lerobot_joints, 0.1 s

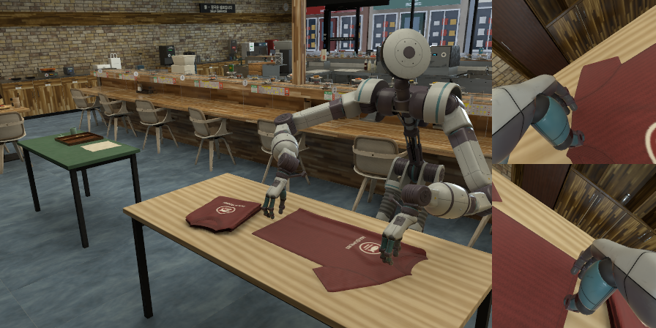R joints 85 57 -78 102 37 -55 59, 769 -286 73, 3 1 -100, 100 0 3, 48, tips 21 24 153, 30 92 154, 6 92 155. L joints 49 35 -20 100 28 -72 22, 781 310 73, 2 -1 -100, -100 1 -2, 48, tips 21 -24 153, 30 -92 154, 6 -93 154. Torso joints 449. Base. Camera 2153 931 909, -67 -68 -30, -71 71 -4
{"right_j1.pos": 84.9, "right_j2.pos": 56.9, "right_j3.pos": -78.2, "right_j4.pos": 102.5, "right_j5.pos": 37.5, "right_j6.pos": -55.0, "right_j7.pos": 59.4, "right_grip.pos": 40, "right_thumb_x.pos": 21.2, "right_thumb_y.pos": 24.0, "right_thumb_z.pos": 153.0, "right_index_x.pos": 29.7, "right_index_y.pos": 92.5, "right_index_z.pos": 154.4, "right_middle_x.pos": 5.5, "right_middle_y.pos": 92.3, "right_middle_z.pos": 154.7, "left_j1.pos": 49.4, "left_j2.pos": 35.5, "left_j3.pos": -19.9, "left_j4.pos": 99.7, "left_j5.pos": 28.0, "left_j6.pos": -72.4, "left_j7.pos": 22.2, "left_grip.pos": 40, "left_thumb_x.pos": 21.5, "left_thumb_y.pos": -23.6, "left_thumb_z.pos": 153.4, "left_index_x.pos": 29.9, "left_index_y.pos": -91.8, "left_index_z.pos": 154.5, "left_middle_x.pos": 6.0, "left_middle_y.pos": -92.7, "left_middle_z.pos": 154.5, "t1.pos": 449.1, "forward.pos": 0.0, "left.pos": 0.0, "turn_left.pos": 0.0}

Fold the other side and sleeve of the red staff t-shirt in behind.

{"right_j1.pos": 85.0, "right_j2.pos": 54.0, "right_j3.pos": -78.4, "right_j4.pos": 97.2, "right_j5.pos": 39.0, "right_j6.pos": -53.7, "right_j7.pos": 56.8, "right_grip.pos": 40, "right_thumb_x.pos": 21.3, "right_thumb_y.pos": 23.7, "right_thumb_z.pos": 153.0, "right_index_x.pos": 29.7, "right_index_y.pos": 92.5, "right_index_z.pos": 154.4, "right_middle_x.pos": 5.5, "right_middle_y.pos": 92.4, "right_middle_z.pos": 154.6, "left_j1.pos": 52.0, "left_j2.pos": 33.6, "left_j3.pos": -21.3, "left_j4.pos": 94.2, "left_j5.pos": 27.4, "left_j6.pos": -70.5, "left_j7.pos": 20.5, "left_grip.pos": 41, "left_thumb_x.pos": 21.6, "left_thumb_y.pos": -23.4, "left_thumb_z.pos": 153.5, "left_index_x.pos": 29.8, "left_index_y.pos": -92.1, "left_index_z.pos": 155.1, "left_middle_x.pos": 6.0, "left_middle_y.pos": -92.3, "left_middle_z.pos": 155.2, "t1.pos": 449.5, "forward.pos": 0.1, "left.pos": 0.0, "turn_left.pos": 0.0}
